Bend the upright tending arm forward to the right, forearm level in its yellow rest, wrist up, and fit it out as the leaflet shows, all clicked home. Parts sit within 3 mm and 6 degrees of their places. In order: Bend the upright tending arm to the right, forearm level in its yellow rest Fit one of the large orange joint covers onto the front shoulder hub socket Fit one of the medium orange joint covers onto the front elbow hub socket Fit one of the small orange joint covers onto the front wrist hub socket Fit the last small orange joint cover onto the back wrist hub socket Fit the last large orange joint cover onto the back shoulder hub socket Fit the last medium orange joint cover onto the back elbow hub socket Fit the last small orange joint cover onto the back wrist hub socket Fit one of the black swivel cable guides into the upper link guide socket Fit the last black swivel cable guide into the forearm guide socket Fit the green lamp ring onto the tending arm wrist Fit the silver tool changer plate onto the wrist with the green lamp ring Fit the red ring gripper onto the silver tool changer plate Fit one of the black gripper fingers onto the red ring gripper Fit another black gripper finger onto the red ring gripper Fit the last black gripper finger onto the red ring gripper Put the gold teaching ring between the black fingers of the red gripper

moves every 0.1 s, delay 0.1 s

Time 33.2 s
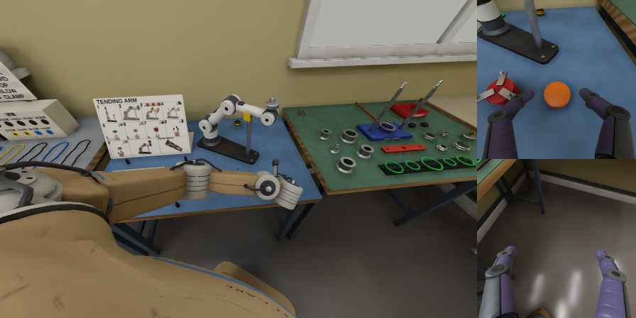C548 R669625259561576524538498407126t500426646i500574647e635548193 L531641353492564576599500511074t500546646i500455647e470588310 E528547

L498507504
L498515507
L498518508
L497517507
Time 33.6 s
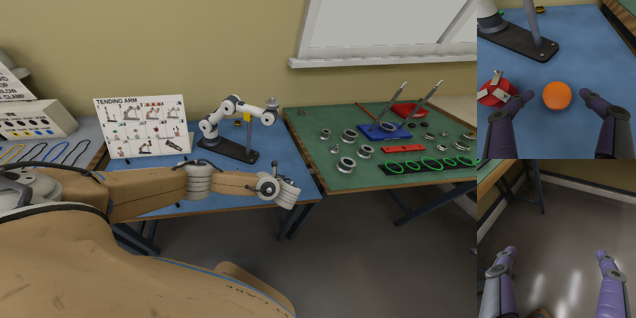C548 R669625259561576524538498407126t500426646i500574647e635548193 L531646356491564576599500511074t500546646i500455647e471587309 E528547

L498513504
L498509503
hold
hold
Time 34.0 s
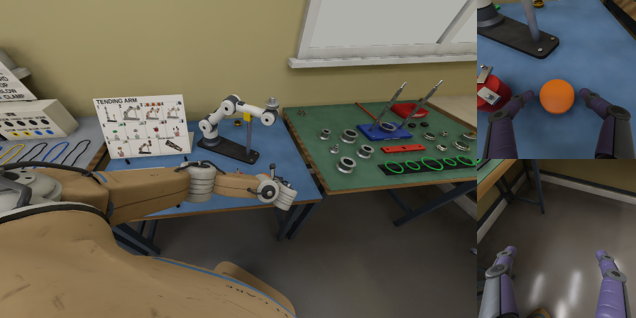C548 R669625259561576524538498407126t500426646i500574647e635548193 L530651357492564576599500511074t500546646i500455647e472587308 E528547

hold
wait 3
L498500499
hold
L499499499
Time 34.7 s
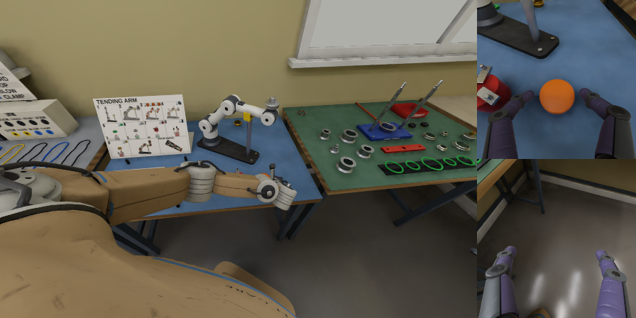C548 R669625259561576524538498407126t500426646i500574647e635548193 L530651357492564576599500511074t500546646i500455647e472587308 E528547

hold
hold
L499498500t500495500i500505500
L500498500
Lt500495500i500505500
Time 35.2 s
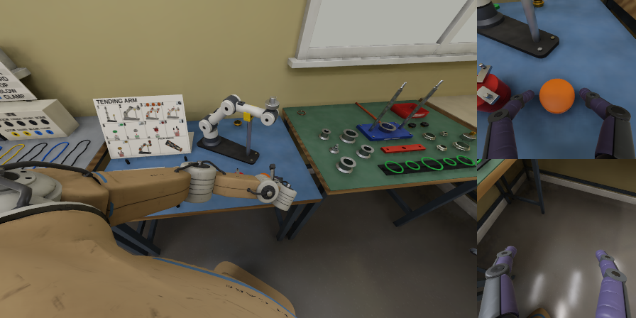C548 R669625259561576524538498407126t500426646i500574647e635548193 L530651357492564576599500511070t500544646i500457647e473587308 E528547

Lt500495500i500505500
Lt500495500i500505500
Lt500495500i500505500
Lt500495500i500505500
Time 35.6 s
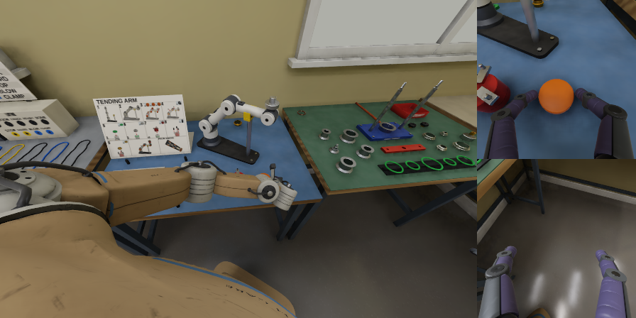C548 R669625259561576524538498407126t500426646i500574647e635548193 L531651357492564576599500511058t500538646i500463647e473587308 E528547

Lt500495500i500505500
Lt500499500i500501500
L499498500t500492498i500513497
L499494500t500482496i500527493
L499489500t500475492i500537487
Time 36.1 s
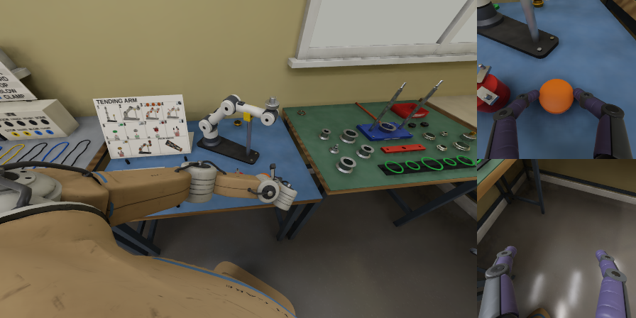C548 R669625259561576524538498407126t500426646i500574647e635548193 L531651357492564576599500511052t500534646i500466646e473587308 E528547

L498487500t500476493
L498487500501499499500t500474492i500536487
L499484500
L500481501501498498500
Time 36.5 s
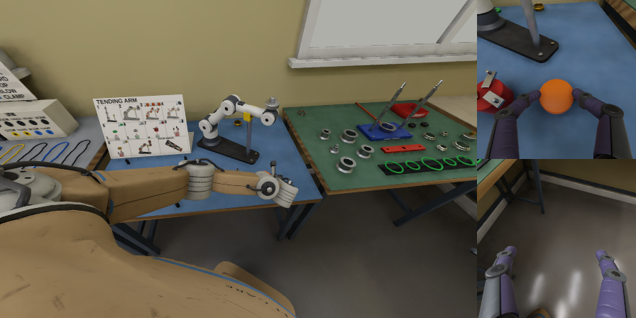C548 R669625259561576524538498407126t500426646i500574647e635548193 L531646357492564576599499511049t500533646i500467646e471587310 E528547

L497478504503496494500
L492475508505494491500
L485476511506493488500
L479480513507492487500
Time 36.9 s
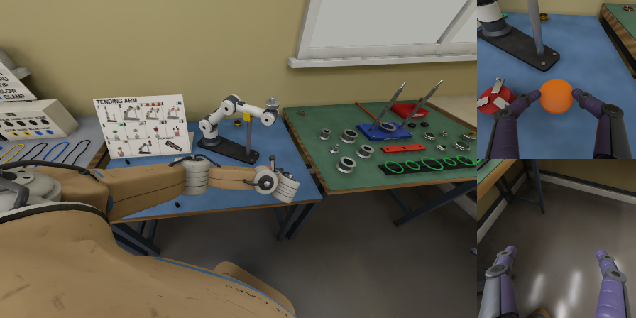C548 R669625259561576524538498407126t500426646i500574647e635548193 L529636360493561579598489517049t500533646i500467646e465585314 E528547

L475485514507491486500
L472487516507490486500
L470490517507490486500
L470492516507491486500
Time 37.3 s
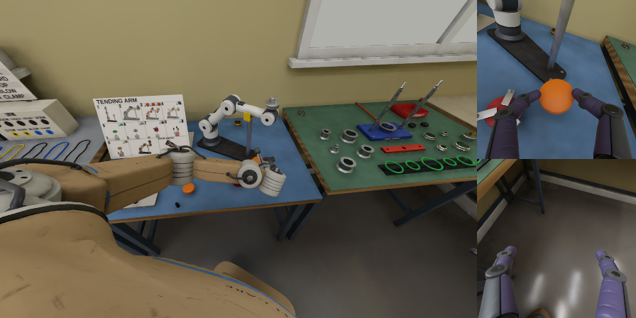C548 R669625259561576524538498407126t500426646i500574647e636548193 L519630367494554584590467528049t500533646i500467646e454583320 E528547

L468493516507491485500
L469495516507491486500
L468495517507490486500
L468495517507490486500
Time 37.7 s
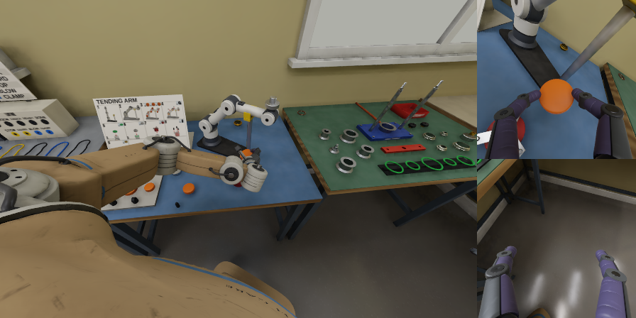C548 R669625259561576524538498407126t500426646i500574647e636548192 L506628374493546588576445534049t500533646i500467646e444577326 E528547

L470496516507491486500
L470496516507491486500
L469496516507490486500
L469497516507490486500
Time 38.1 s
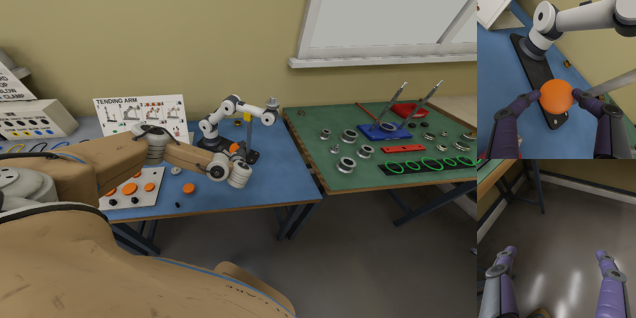C548 R669625259561576524538498407126t500426646i500574647e636548192 L493626381490539592557427537049t500533646i500467646e437571329 E528547

L470497517507490486500
L471497516507491486500
L471497516507491486500
L472497516507491486500
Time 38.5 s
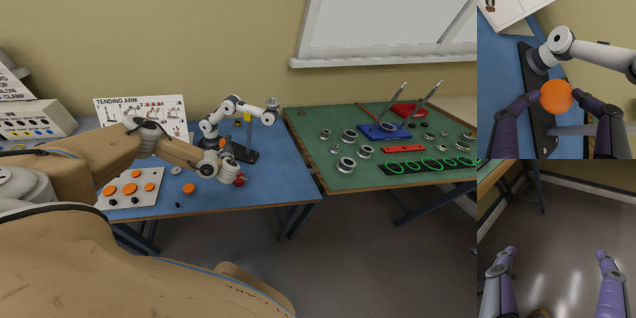C548 R669625259561576524538498407126t500426646i500574647e636548192 L480625388484531594535413535049t500533646i500467646e433567330 E528547

L471497516507490486500
L472497516507491485500
L473497516507491486500e493505498
L472497516507491486500e493507497
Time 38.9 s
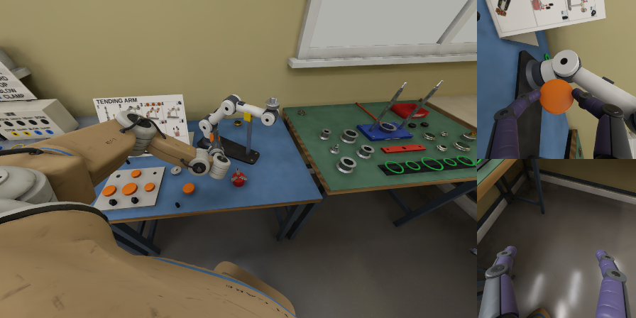C548 R670625259561576524538498407126t500426646i500574647e636548192 L468624396478526594511405529049t500533646i500467646e430567330 E528547

L472497515507491486500e492507496
L474497515507491486500
L475498514507491486500
L477498513507492488500
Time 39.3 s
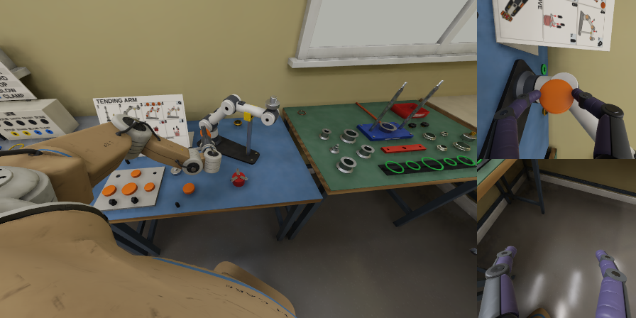C548 R670624259561576524538498407126t500426646i500574647e636548192 L457623403470522593487403519049t500533646i500467646e426569328 E528547

L485498508504495493500
L494498502
hold
hold
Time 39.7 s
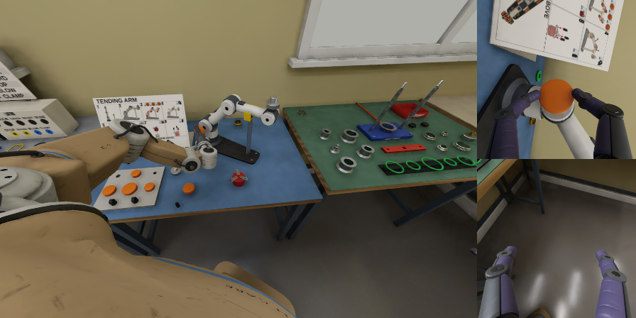C548 R670624259561576524538498407126t500426646i500574647e636548192 L452623406466520592477403513049t500533646i500467646e425570328 E528547

hold
hold
L500499499
L501498499
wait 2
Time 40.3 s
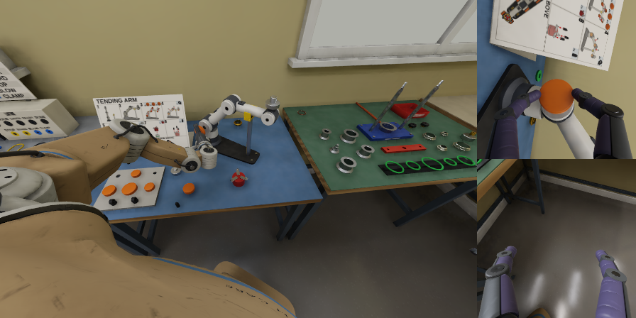C548 R670624259561576524538498407126t500426646i500574647e636548192 L452623406466520592477403513049t500533646i500467646e425570328 E528547

hold
L502499504501501499500
L504500509
L504500509
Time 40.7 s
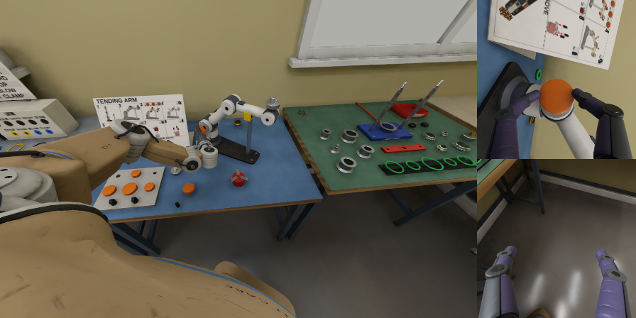C548 R670624259561576524538498407126t500426646i500574647e636548192 L453623408467520592477404512049t500533646i500467646e427571328 E528547

L503499506
L503499505
L502499504
L501499502
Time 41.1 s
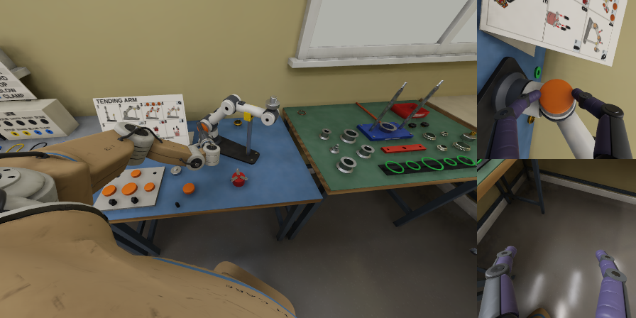C548 R669624259561576524538498407126t500426646i500574647e636548192 L455624411466520592477403512049t500533646i500467646e429573327 E528547

L500498500
hold
hold
L501499502
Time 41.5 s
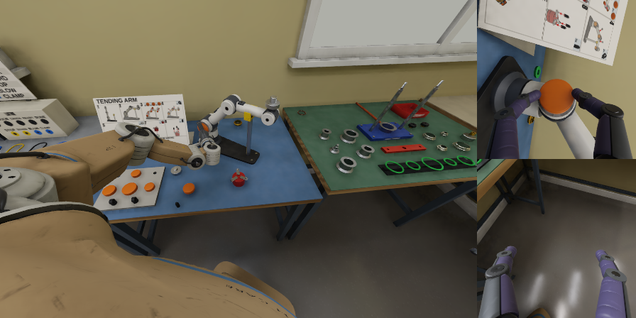C548 R670624259561576524538498407126t500426646i500574647e636548192 L455623411467520592477404512049t500533646i500467646e429573327 E528547

L502499504
L502499504
L502498503
hold
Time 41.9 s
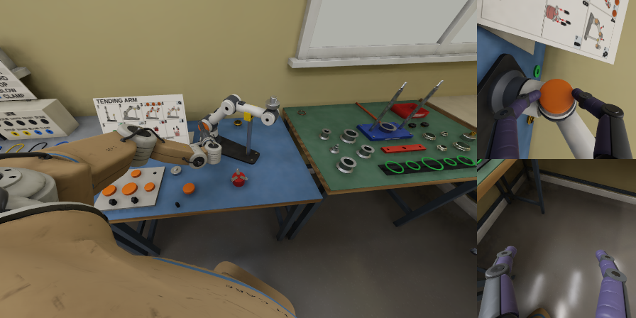C548 R670624259561576524538498407126t500426646i500574647e636548193 L456623413466520592477403512050t500533645i500467646e430574327 E528547

L501499502
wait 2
L500499499
L499499498
L499499498
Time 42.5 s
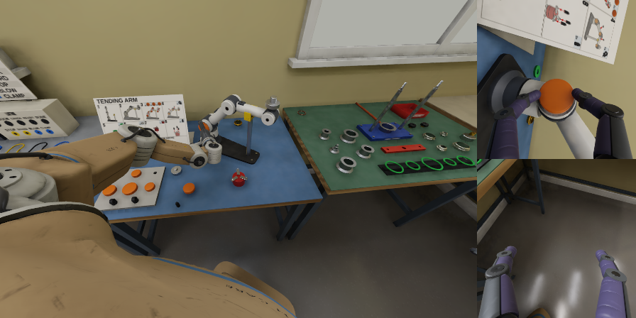C548 R670624259561576524538498407126t500426646i500574647e636548193 L456623413466520592477403512049t500533646i500467646e430574327 E528547

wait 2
Lt500487497i500519495
Lt500501500i500501500
Lt500502500i500498500
L499498498t500504500i500496500
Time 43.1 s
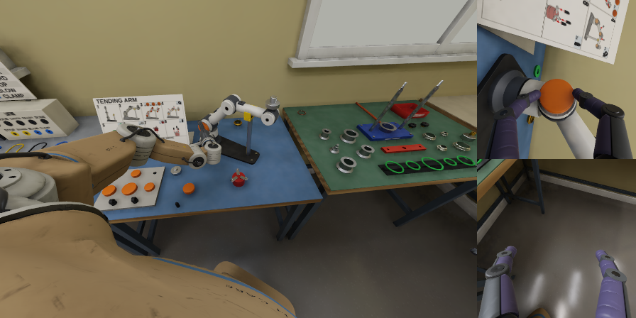C548 R670624259561576524538498407126t500426646i500574647e636548192 L456624412467520592477404512053t500536646i500466646e430573327 E528547

Lt500509500i500490500
Lt500510500i500489500
Lt500507500i500492500
Li500497500
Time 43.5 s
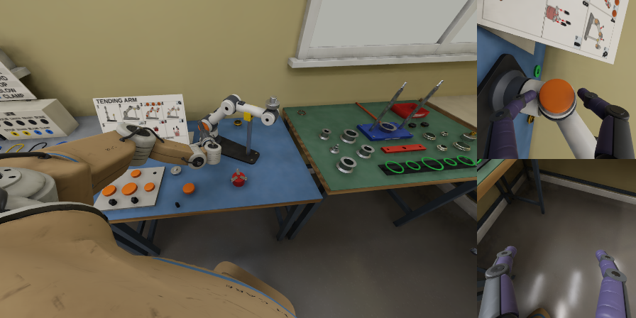C548 R669624259561576524538498407126t500426646i500574647e636548192 L456623412467520592477404512072t500545646i500456646e429573327 E528547

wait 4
L499499497
L498498493
L498497490501500500500
L498497489
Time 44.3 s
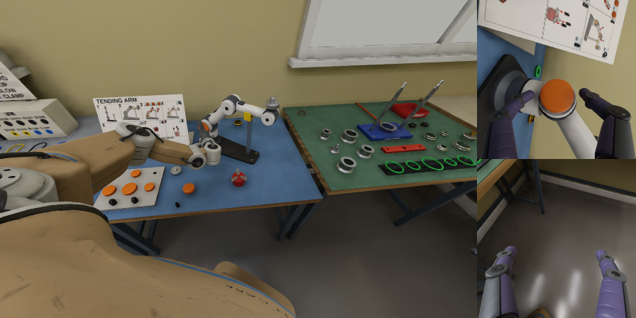C548 R669624259561576524538498407126t500426646i500574647e636548192 L455623410467520592477403512073t500545646i500456646e429572327 E528547

L496497491500501500500
L494497494498504501500
L490498495496505503500
L485500493494505504500
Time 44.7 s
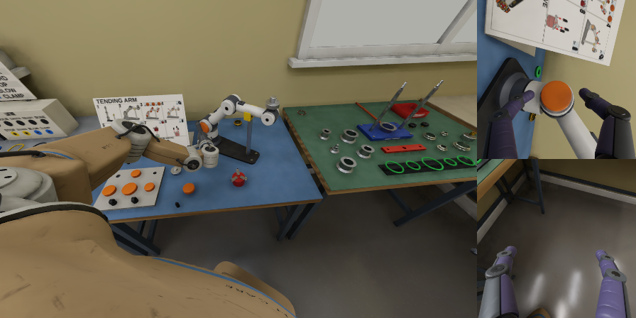C548 R669624259561576524538498407126t500426646i500574647e636548192 L454623407470521593478403515073t500545646i500456646e424569328 E528547

L481502488493505504500
L478502482492505504500
L474502475491505505500
L469503467489505506500
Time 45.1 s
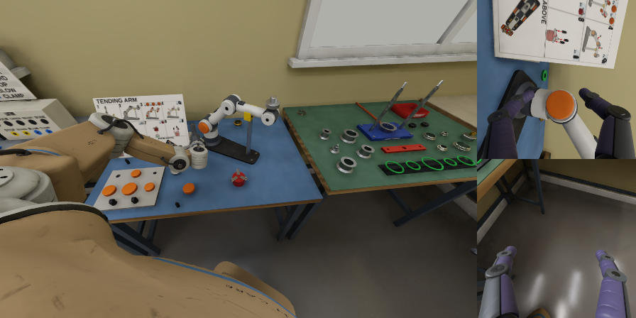C548 R670624259561576524538498407126t500426646i500574647e636548192 L446624401475530592486405527073t500545646i500456646e412563326 E528547

L466502463488505506500
L465502461487506506500
L464503461486506507500
L463503462485507507500
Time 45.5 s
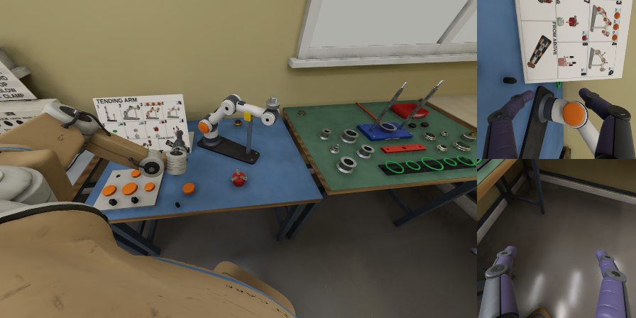C548 R670624259561576524538498407126t500426646i500574647e636548192 L432626385480544587498411545073t500545646i500456646e395554318 E528547

L462503463485507508500
L462503466485508508500
L462504469484508507500
L462505472484508507500
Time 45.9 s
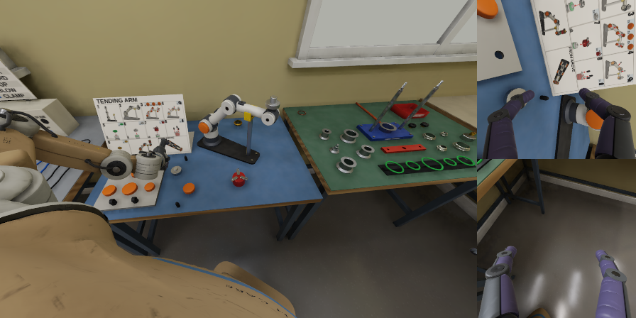C548 R670624259561576524538498407126t500426646i500574647e636548193 L417628371483560578514423563073t500545646i500456646e379547302 E528547

L462505474484508507500
L462505477484508508500
L462505479484508508500
L461505480485508507500
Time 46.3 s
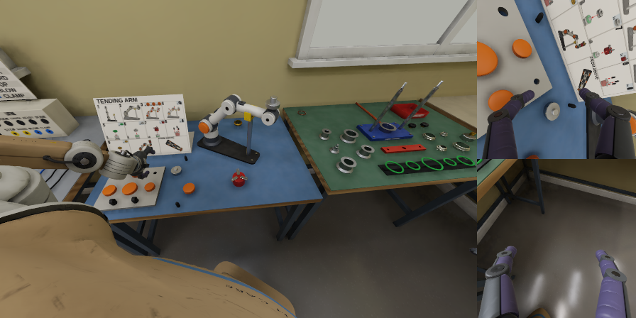C548 R670624259561576524538498407126t500426646i500574647e636548193 L401631360484575564530442576073t500545646i500456646e372541289 E528547

L462505481485508507500
L462505482485508507500
L463506483485507507500
L463507484485507508500
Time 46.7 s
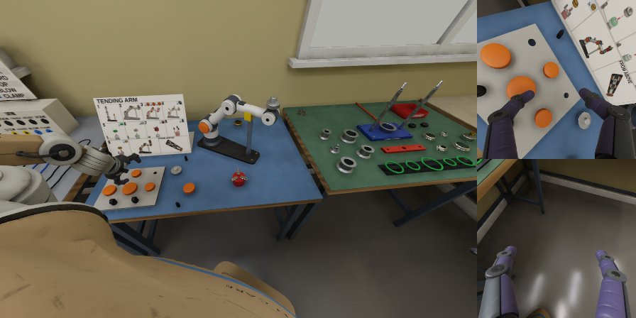C548 R670624259561576524538498407126t500426646i500574647e636548193 L385634352482586548545463582073t500545646i500456646e370538283 E528547

L463507483485508508500
L463507482484508508500
L465507482485508507500e501502504
L468507483487507507500
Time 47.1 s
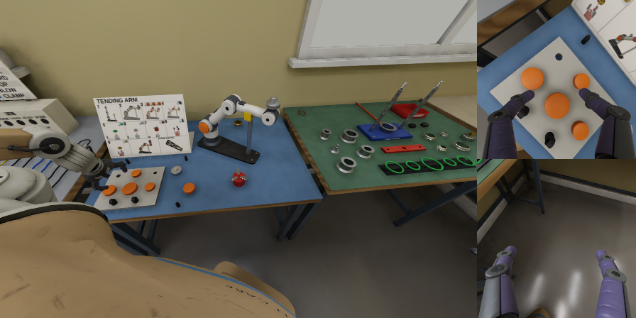C548 R670624259561576524538498407126t500426646i500574647e636548193 L369638344477592530557488581073t500545646i500456646e370537283 E528547

L477505487491505505500
L489502493
hold
hold
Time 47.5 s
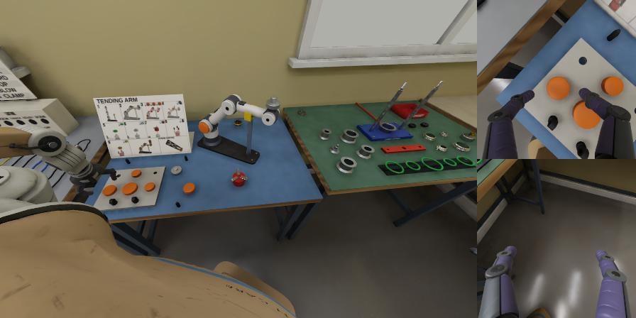C548 R670624259561576524538498407126t500426646i500574647e637548193 L361640340474594522563499578073t500545646i500456646e370538284 E528547

L500506501t500499500i500501500
L499515502t500493500i500509500
L498518502t500496500i500504500
L498516501500500500500t500491500i500512499
